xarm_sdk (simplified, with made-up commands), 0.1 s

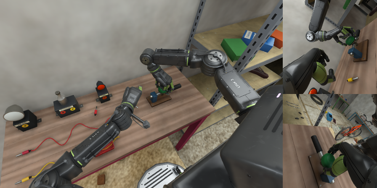R 499 -183 101, 0 0 -100, -84 -54 0, 52, tips 15 15 124, 24 81 125, 6 82 125, -10 41 65, -22 39 59. L 501 4 141, 56 -26 -79, -42 73 -54, 16, tips 17 -26 106, 17 -68 108, 6 -44 74, -10 -40 66, -22 -39 59. Base. Camera 108 217 737, 51 -33 -79, -51 -86 2
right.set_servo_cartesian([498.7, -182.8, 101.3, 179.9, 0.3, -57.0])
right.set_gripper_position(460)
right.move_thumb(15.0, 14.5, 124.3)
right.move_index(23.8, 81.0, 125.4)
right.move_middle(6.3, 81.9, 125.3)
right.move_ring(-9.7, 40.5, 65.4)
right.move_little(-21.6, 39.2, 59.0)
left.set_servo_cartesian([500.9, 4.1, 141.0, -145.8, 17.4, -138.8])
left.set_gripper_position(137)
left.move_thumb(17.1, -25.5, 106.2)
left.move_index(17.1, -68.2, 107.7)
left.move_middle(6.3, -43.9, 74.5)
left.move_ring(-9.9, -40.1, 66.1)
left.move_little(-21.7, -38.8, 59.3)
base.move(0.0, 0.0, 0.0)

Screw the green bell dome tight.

right.set_servo_cartesian([498.6, -182.4, 101.2, 180.0, 0.0, -67.7])
right.set_gripper_position(320)
right.move_thumb(15.1, 16.9, 124.3)
right.move_index(23.8, 78.0, 125.4)
right.move_middle(6.3, 80.3, 125.3)
right.move_ring(-9.7, 39.5, 66.3)
right.move_little(-21.4, 39.7, 60.0)
left.set_servo_cartesian([501.0, 4.3, 140.9, -145.8, 17.4, -138.8])
left.set_gripper_position(141)
left.move_thumb(16.9, -25.9, 106.0)
left.move_index(17.1, -68.4, 107.8)
left.move_middle(6.3, -43.9, 74.9)
left.move_ring(-9.9, -40.4, 66.1)
left.move_little(-21.5, -38.8, 59.3)
base.move(-0.1, 0.0, 0.0)
